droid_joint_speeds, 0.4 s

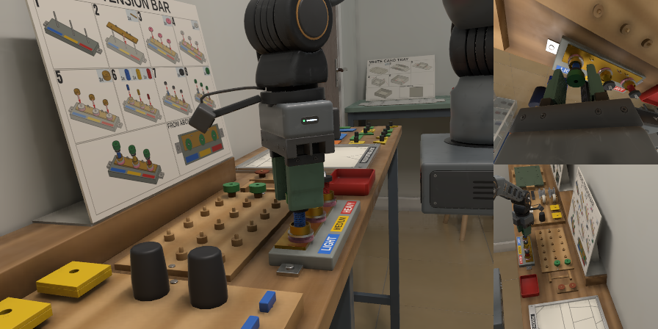R joints -59 36 95 0 49 -155, 311 420 67, 0 -1 -100, 56 -83 1, 36. Torso joints 483. Camera 182 906 202, 36 -91 -19, -93 -35 -8

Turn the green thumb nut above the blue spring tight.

[0.00, 0.00, 0.00, 0.00, 0.00, -0.01, 0.66, 0.000]
